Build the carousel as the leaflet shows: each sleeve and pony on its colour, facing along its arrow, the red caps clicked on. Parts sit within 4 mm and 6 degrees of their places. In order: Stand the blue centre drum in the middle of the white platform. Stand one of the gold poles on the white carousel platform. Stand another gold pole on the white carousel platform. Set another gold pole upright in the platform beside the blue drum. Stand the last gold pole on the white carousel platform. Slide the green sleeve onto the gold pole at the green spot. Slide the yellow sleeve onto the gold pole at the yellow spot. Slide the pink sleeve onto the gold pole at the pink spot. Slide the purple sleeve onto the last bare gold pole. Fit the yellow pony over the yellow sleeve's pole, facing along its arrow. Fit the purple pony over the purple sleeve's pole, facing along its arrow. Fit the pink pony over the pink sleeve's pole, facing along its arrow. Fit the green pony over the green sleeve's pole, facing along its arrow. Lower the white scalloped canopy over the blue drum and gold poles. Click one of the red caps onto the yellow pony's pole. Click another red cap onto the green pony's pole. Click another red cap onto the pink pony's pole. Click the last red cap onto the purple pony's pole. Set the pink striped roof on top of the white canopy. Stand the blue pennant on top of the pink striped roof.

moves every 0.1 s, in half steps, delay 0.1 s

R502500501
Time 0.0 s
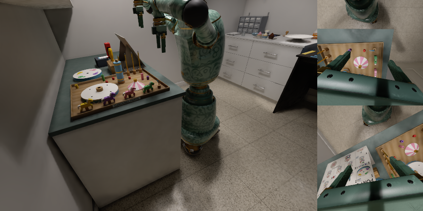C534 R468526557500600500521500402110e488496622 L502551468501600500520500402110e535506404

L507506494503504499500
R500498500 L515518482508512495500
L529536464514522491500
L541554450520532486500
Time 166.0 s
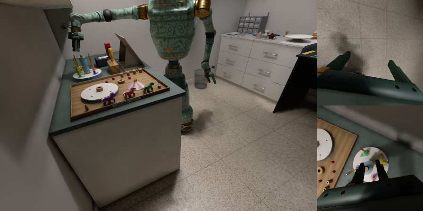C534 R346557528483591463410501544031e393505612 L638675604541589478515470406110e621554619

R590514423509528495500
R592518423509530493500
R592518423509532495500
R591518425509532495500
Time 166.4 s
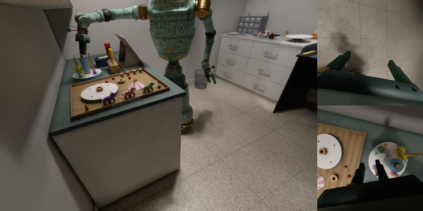C534 R365560512480594472421501562031e394504600 L638675604541589478515470406110e621554619

R594518424508530492500
R594520424508530492500
R591528425507530494500
R585540429507526494500
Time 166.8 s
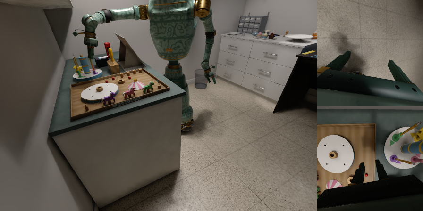C534 R385564496479596483437500578031e399505581 L638675604541589478515470406110e621554619

R575560438505524493500
R559580451502520494500
R539584468502514496500
R519570486501510498500
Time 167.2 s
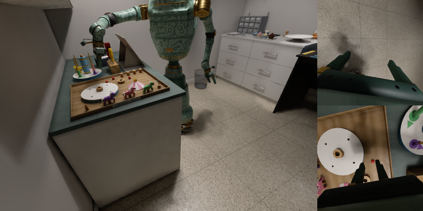C534 R399578484481598490451500587031e409511563 L638675604541589478515470406110e621554619

R505544498
R500520500
hold
hold
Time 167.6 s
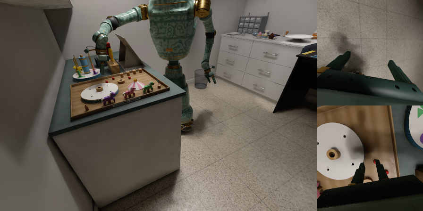C534 R401586483481598491454500589031e413517560 L638675604541589478515470406110e621554619

hold
B501501500
B504504500
B509509500
B514514500
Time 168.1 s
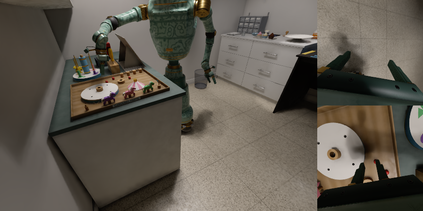C534 R401586483481598490453500588031e413517559 L638675603541589478515470406110e622554618

B519518500
B524522499
B527526499
B530530500
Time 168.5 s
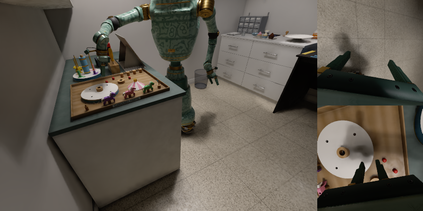C534 R405586473481598490453500588031e418517550 L642675594541589478515470406110e626554608

B533532500
B535533499
B536534499
B536535500
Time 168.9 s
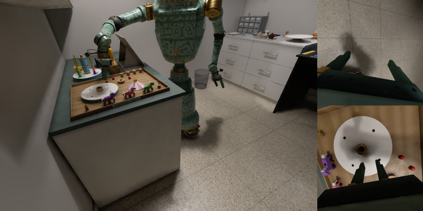C534 R413586457481598490453500589031e425517533 L650675577541589478515470406110e634554592

B536535500
B535533499
B532531499
B529529500
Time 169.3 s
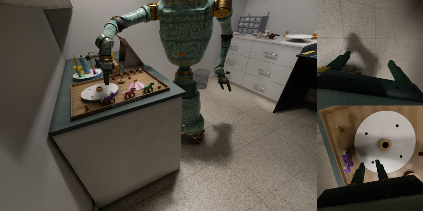C534 R421586438481598490454500589031e434517514 L659675558541589478515470406110e642554573

B526525500
B523522500
R499500502 B519518500
B513513500
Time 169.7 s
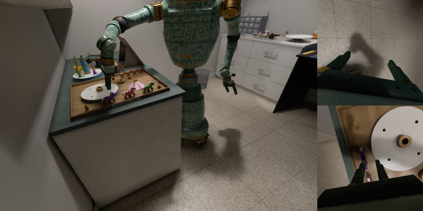C534 R428586424481598490454500589031e440517500 L665675544541589478515470406110e649554559

B508508500
hold
hold
hold
